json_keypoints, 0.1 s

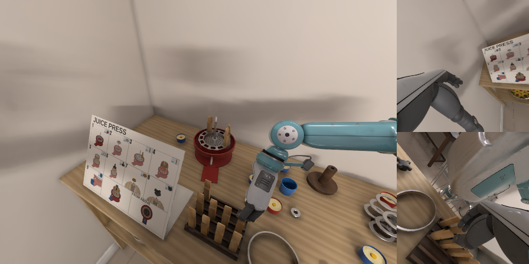R 293 -229 1001, 16 13 -98, -65 76 -1, 18, tips 15 30 125, 21 63 125, 4 63 126. L 430 387 1268, 0 0 -100, -100 0 0, 96, tips 15 12 123, 21 -106 124, 4 -106 125. Base. Head -20 37. Camera 132 -30 1429, 75 -27 -60, -34 -94 0
{"right": {"points": [273.3, -244.3, 1118.3, 305.1, -242.9, 1001.0, 280.3, -214.2, 1000.8], "thumb": [14.7, 30.4, 124.5], "index": [20.8, 63.3, 125.1], "middle": [4.0, 63.3, 125.6]}, "left": {"points": [429.4, 387.0, 1387.7, 371.7, 386.8, 1267.5, 487.7, 386.8, 1267.8], "thumb": [15.2, 12.0, 123.1], "index": [21.2, -105.7, 124.2], "middle": [4.1, -106.2, 125.3]}, "base": [0.0, 0.0, 0.000], "head": [-0.350, 0.649]}

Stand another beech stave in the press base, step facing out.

{"right": {"points": [270.7, -243.6, 1110.3, 302.5, -241.6, 993.0, 277.1, -213.3, 992.8], "thumb": [14.9, 30.6, 124.6], "index": [20.8, 63.5, 125.1], "middle": [4.0, 63.4, 125.5]}, "left": {"points": [429.4, 386.8, 1387.9, 371.8, 386.6, 1267.8, 487.8, 386.6, 1268.1]}, "base": [-0.1, -0.1, 0.000], "head": [-0.348, 0.649]}
